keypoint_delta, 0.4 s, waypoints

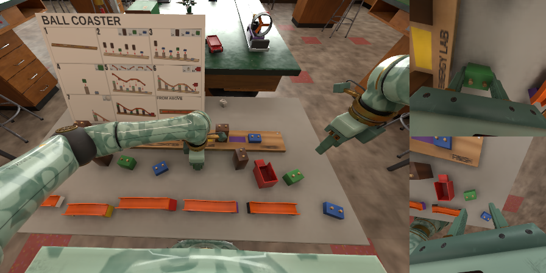R 347 365 232, 1 100 -1, 92 0 40, 50. L -27 539 274, -1 100 0, 1 0 -100, 49. Base. Head 1 54. Camera 1320, 0 81 59, 100 0 0

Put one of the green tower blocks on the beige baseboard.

R500500500 L498482501501501513500501485
